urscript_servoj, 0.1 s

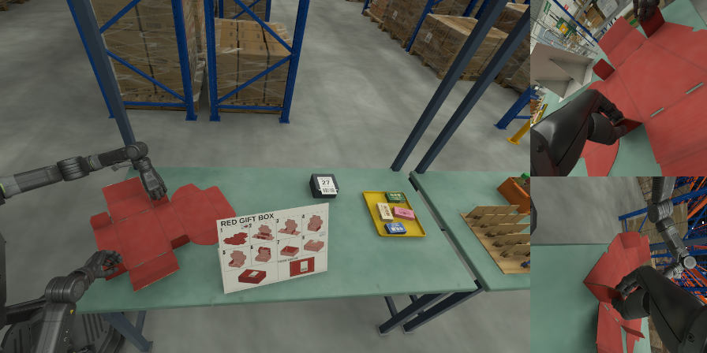R joints 37 68 -16 141 82 -64 -43, 400 -196 65, 56 0 -83, 1 100 0, 0, tips 16 43 122, 21 54 124, 5 55 124, -12 54 122, -27 54 109. L joints 86 15 -49 59 86 -87 -55, 628 54 67, 9 0 -100, 1 100 0, 2, tips 15 -35 124, 21 -52 126, 4 -53 125, -13 -52 121, -27 -53 109. Torso joints 175. Base. Camera 539 -802 1014, 45 54 -71, 82 -56 9
servoj([0.6499, 1.1916, -0.2864, 2.4530, 1.4336, -1.1152, -0.7456]) # right
rq_move(255) # right
set_thumb([0.016, 0.043, 0.122]) # right
set_index([0.021, 0.054, 0.124]) # right
set_middle([0.005, 0.055, 0.124]) # right
set_ring([-0.012, 0.054, 0.122]) # right
set_little([-0.027, 0.054, 0.109]) # right
servoj([1.5013, 0.2705, -0.8639, 1.0279, 1.4967, -1.5183, -0.9682]) # left
rq_move(250) # left
set_thumb([0.015, -0.035, 0.124]) # left
set_index([0.021, -0.052, 0.126]) # left
set_middle([0.004, -0.053, 0.125]) # left
set_ring([-0.013, -0.052, 0.121]) # left
set_little([-0.027, -0.053, 0.109]) # left
set_torso([0.175])
set_base([0.000, 0.000, 0.0000])

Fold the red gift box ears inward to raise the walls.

servoj([0.6512, 1.1911, -0.2873, 2.4532, 1.4320, -1.1169, -0.7426]) # right
set_thumb([0.021, 0.076, 0.102]) # right
set_index([0.020, 0.036, 0.115]) # right
set_middle([0.005, 0.045, 0.120]) # right
set_ring([-0.012, 0.047, 0.119]) # right
rq_move(255) # left
set_thumb([0.017, -0.053, 0.118]) # left
set_index([0.020, -0.042, 0.122]) # left
set_middle([0.004, -0.051, 0.123]) # left
set_ring([-0.012, -0.050, 0.121]) # left
set_little([-0.027, -0.050, 0.109]) # left
set_base([0.000, 0.000, 0.0002])
